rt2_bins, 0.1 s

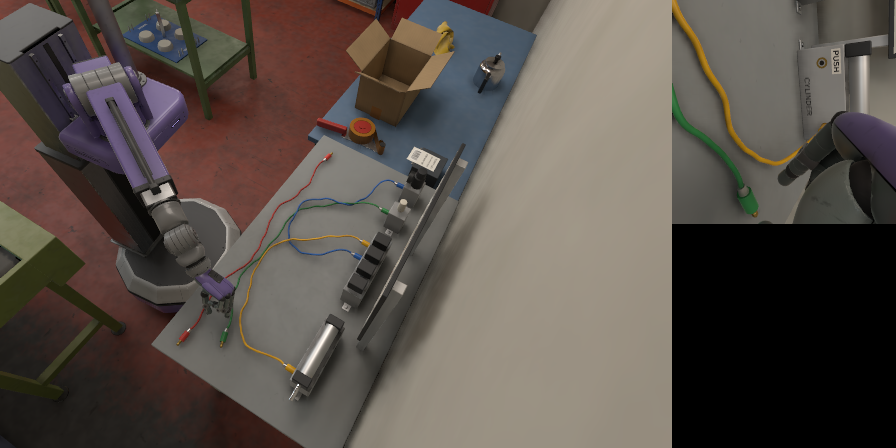R 592 -358 71, 12 -62 -78, 97 24 -4, 16, tips 15 23 122, 15 72 123, 6 36 87, -8 32 79, -18 32 70. Base. Camera 927 -569 1126, -13 50 -86, 91 40 10

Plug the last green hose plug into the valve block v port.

0 133 122 121 128 128 130 222 128 128 128 128 128 128 128 128 128 128 128 128 128 128 128 128 128 128
